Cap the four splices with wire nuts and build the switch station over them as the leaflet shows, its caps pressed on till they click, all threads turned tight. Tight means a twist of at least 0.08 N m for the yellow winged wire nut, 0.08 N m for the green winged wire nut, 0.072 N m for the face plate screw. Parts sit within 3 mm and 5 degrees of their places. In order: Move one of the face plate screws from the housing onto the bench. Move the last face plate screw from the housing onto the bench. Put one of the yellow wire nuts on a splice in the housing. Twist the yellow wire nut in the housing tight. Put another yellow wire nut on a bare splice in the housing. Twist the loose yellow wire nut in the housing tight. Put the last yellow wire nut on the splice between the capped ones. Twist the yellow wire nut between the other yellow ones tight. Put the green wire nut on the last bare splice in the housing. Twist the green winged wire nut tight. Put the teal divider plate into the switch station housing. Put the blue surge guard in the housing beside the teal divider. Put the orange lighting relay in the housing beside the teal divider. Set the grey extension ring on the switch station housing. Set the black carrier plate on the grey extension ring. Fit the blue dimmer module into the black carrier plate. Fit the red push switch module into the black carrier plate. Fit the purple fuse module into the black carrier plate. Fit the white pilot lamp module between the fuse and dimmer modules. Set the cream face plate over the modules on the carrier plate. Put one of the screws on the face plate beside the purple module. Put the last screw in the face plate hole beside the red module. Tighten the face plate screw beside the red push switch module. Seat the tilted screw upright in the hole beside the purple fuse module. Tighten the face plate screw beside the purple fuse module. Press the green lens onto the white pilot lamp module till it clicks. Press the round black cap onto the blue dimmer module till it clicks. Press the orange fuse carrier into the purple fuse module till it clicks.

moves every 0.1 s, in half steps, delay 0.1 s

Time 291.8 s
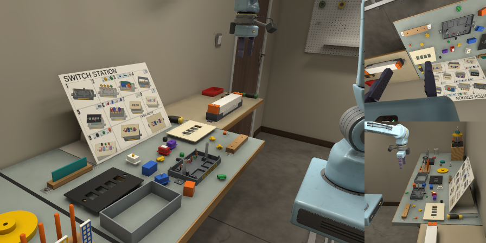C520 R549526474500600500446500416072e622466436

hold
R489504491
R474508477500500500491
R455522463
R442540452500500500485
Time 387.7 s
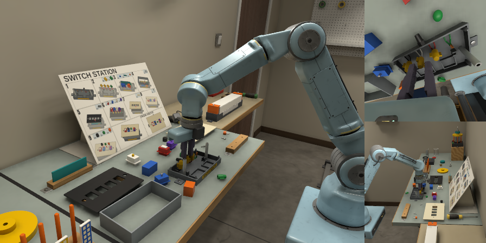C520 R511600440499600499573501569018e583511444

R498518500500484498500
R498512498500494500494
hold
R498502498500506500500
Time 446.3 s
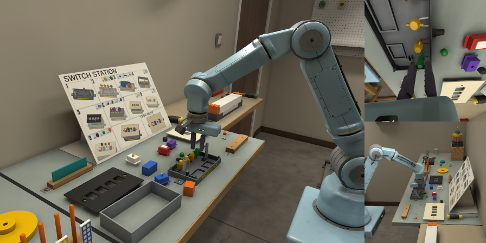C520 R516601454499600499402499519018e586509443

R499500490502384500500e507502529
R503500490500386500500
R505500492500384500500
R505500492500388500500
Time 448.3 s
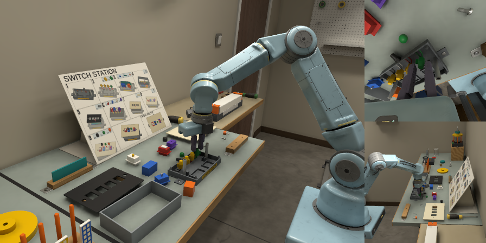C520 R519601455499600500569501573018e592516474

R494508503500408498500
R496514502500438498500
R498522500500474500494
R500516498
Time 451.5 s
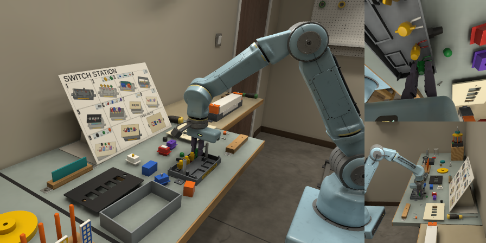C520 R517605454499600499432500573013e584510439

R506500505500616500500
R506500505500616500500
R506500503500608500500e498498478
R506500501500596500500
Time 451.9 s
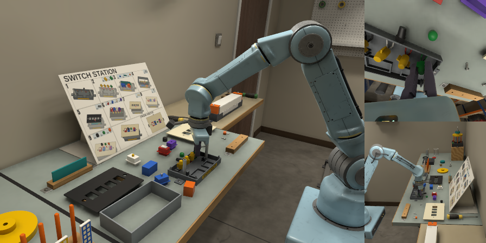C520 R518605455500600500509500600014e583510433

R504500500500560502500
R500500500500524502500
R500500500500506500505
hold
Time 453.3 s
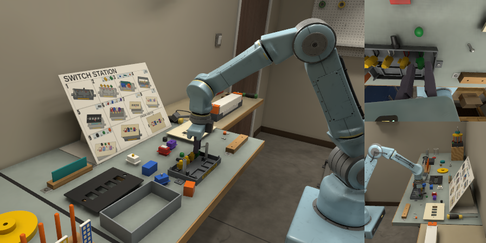C520 R518600455499600499526501597021e586508432

R455480490495486508495
R428488481491478513500
R410488475488470519500
R402492472486466523500
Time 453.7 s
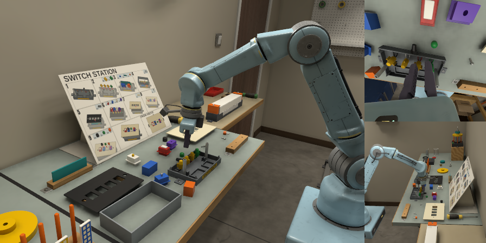C520 R504596452490599492510509599016e580511434

R398494470486462525500
R398496474487462527500
R398496472489464531500
R398498472491464533500
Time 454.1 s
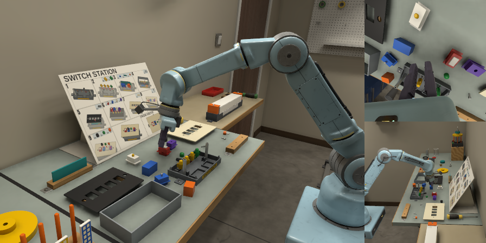C520 R482595445475594478480517596016e570520440

R398498472493464533500
R398498472493464533500
R398500472494466536500
R398502472496468538500
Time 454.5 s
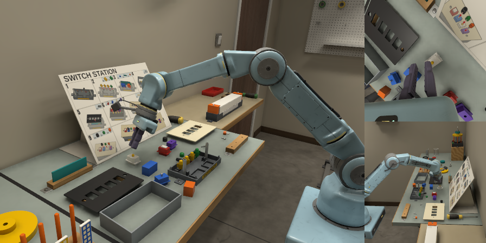C520 R460595439461585465452513586016e559532446

R398502470496468538500
R406502475499472534500
R412504477499476532500
R424508476499482528500
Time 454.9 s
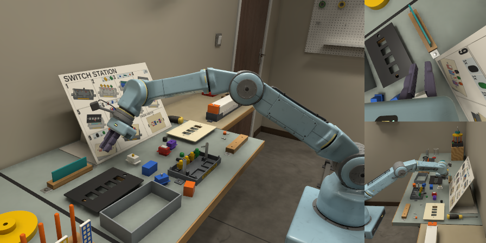C520 R440595434449573454433500574016e547551449

R439514484500488520500
R459512488501492512500
R480508494
hold
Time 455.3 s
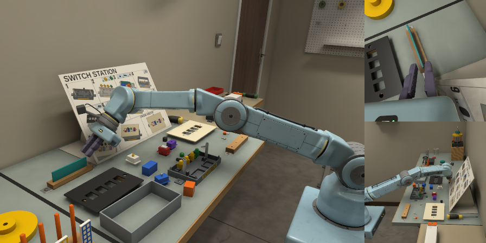C520 R431597431445568451428493569016e540567447

R500498500
hold
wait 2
R496512496
R495522493500502500500
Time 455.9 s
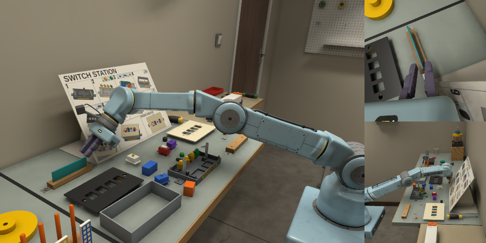C520 R431597431445567451429493570016e540568447

R493528491
R493522491
R495516493
hold
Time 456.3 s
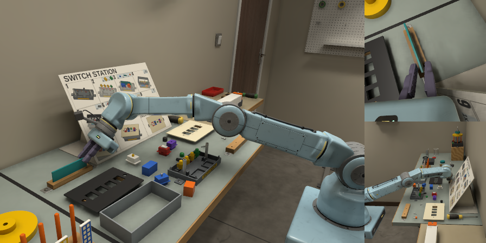C520 R430603429445568451429493570016e539571446

R502498498
R504500496500500500484
hold
hold
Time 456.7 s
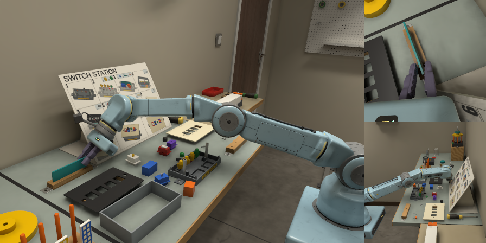C520 R430603429445567451429493570013e540568446

hold
hold
hold
hold
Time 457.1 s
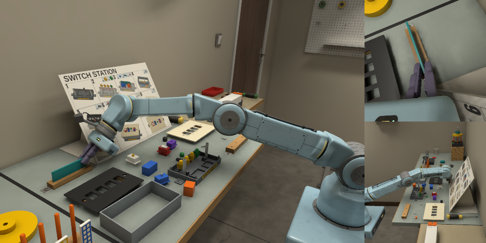C520 R431603428446568450428493569007e540569446

R496498504
R496494504
R496488504
R496482504
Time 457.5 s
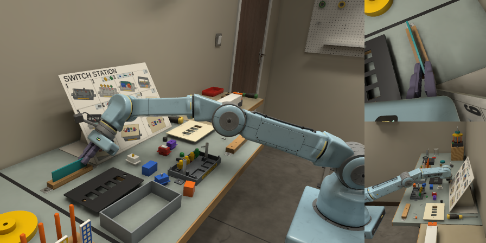C520 R431602428446568450428493569007e539569446

R494480503
R496480504500506502500
R499478506
R505478511
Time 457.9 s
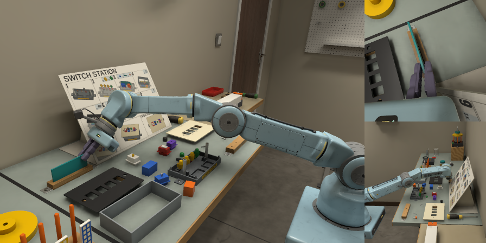C520 R431599428446568450428493569005e540568446

R509484507
R510490503
R506496503
R502500502
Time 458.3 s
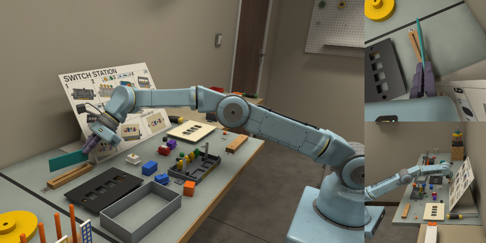C520 R432596430445568451429493570003e542562447

hold
hold
hold
R515484512
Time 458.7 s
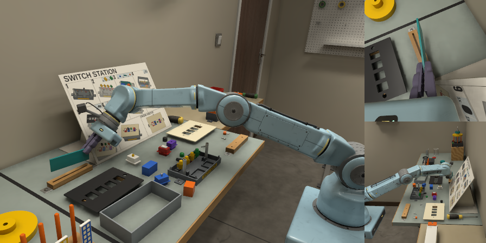C520 R432596430445568451429493570003e542562447

R531468527500498500500
R556464548498494498500
R571478559496490496500e554430562
R582486568496488496500
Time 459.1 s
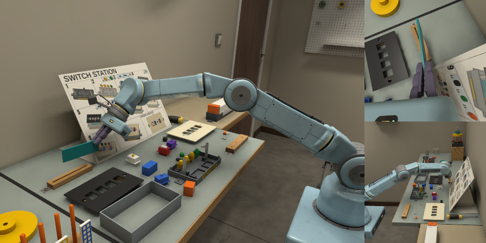C520 R443590439447568449427494568003e551547456

R584492569496488496500
R582500566496486496500
R583504571496486498500
R582510568496488498500
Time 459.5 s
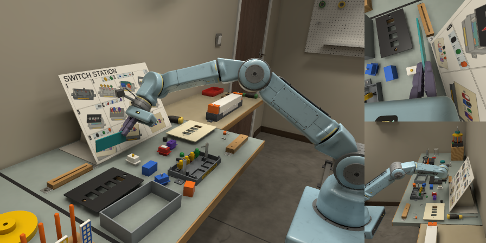C520 R461589454454567442420497561003e563537469

R582516568496488496500
R580524568496488496500
R572534561496490498500
R556544548498492498500
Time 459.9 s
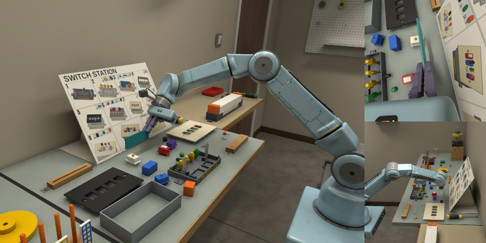C520 R477594468460567437416500554003e573534479

R533544529
R515530512
hold
R500500500
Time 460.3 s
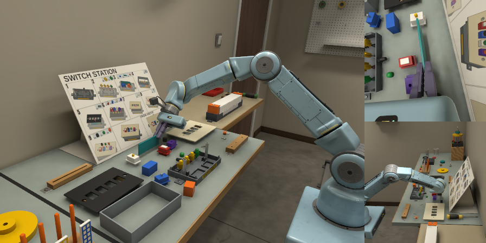C520 R482600472461567437415500553003e575535483

hold
hold
R500508502
R498514502498500500500
R498518502
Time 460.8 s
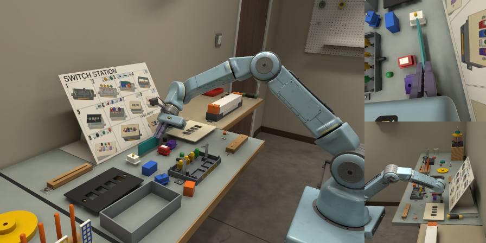C520 R482602472461567436415501553003e574536483

R498514502
R500508502
R500504500500500500510
R500502500500500500507e503504508
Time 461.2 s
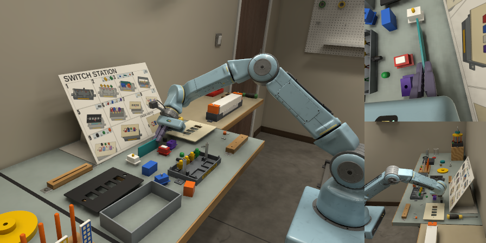C520 R482604473461566436415501553006e574537484

hold
hold
hold
hold
hold
